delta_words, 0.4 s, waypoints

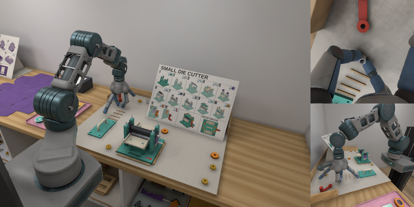R -175 677 1076, 0 100 0, 82 0 -58, 11, tips 0 -15 157, 120 0 141, 0 15 157, -120 0 141. Base. Camera 711, 2 52 85, 100 -5 0

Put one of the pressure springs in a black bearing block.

R up 18 close 11t500505498i489500508m500492496r511500508 B500500500
